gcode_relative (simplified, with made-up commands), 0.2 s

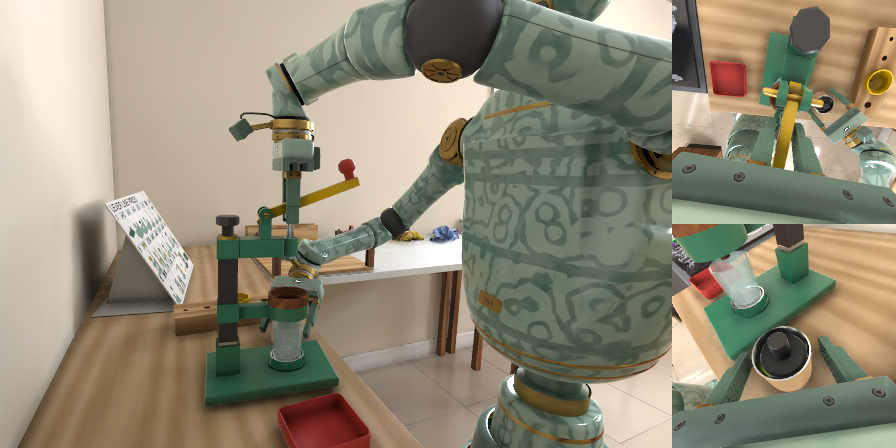R 484 -201 807, 36 75 -55, 90 -43 0, 84. L 490 -79 1061, 0 1 -100, 7 -100 -1, 21. Base. Camera 561 528 1141, -23 -96 -15, -97 23 3

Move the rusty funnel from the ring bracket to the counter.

T2 G91 G1 X0.0 Y0.0 Z0.0 A0.0 B0.0 C0.0 S0.0
